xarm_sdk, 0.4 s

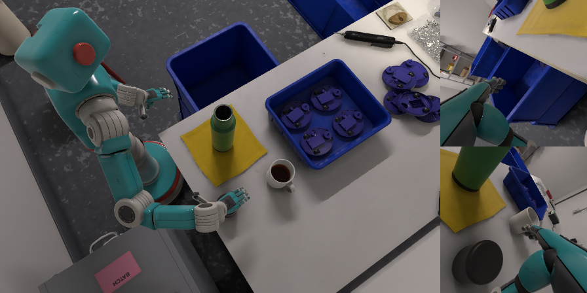R 220 -450 113, 0 1 -100, 100 10 0, 63, tips 10 -25 69, 14 88 70, 2 88 71, -8 88 68, -21 83 54. L 206 -19 36, 0 0 -100, -100 0 0, 63, tips 10 25 70, 14 -87 70, 3 -88 71, -8 -88 68, -21 -83 55. Camera 133 -542 1021, 17 26 -95, 84 -54 0
right.set_servo_cartesian([220.4, -450.0, 112.8, 179.9, -0.3, 95.6])
right.set_gripper_position(850)
right.move_thumb(10.4, -24.6, 69.4)
right.move_index(13.8, 87.8, 69.9)
right.move_middle(2.1, 87.5, 70.6)
right.move_ring(-8.4, 88.2, 68.4)
right.move_little(-20.5, 83.1, 54.2)
left.set_servo_cartesian([206.2, -18.9, 36.0, 179.9, 0.1, -90.0])
left.set_gripper_position(850)
left.move_thumb(10.3, 24.8, 69.7)
left.move_index(13.8, -86.9, 70.1)
left.move_middle(2.5, -87.9, 71.2)
left.move_ring(-8.4, -87.9, 68.3)
left.move_little(-20.6, -82.6, 54.9)

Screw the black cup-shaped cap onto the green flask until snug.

right.set_servo_cartesian([221.9, -450.2, 106.0, 179.9, -0.4, 95.5])
right.move_thumb(10.4, -20.6, 73.4)
right.move_index(13.7, 84.8, 71.9)
right.move_middle(2.1, 86.5, 71.6)
right.move_ring(-8.4, 86.2, 69.4)
right.move_little(-20.5, 82.1, 55.2)
left.set_servo_cartesian([206.3, -19.0, 36.0, 179.9, 0.1, -90.0])
left.move_thumb(10.3, 24.9, 69.6)
left.move_index(13.8, -87.5, 69.9)
left.move_middle(2.6, -87.3, 70.5)
left.move_ring(-8.3, -87.3, 69.0)
left.move_little(-20.9, -83.0, 53.9)
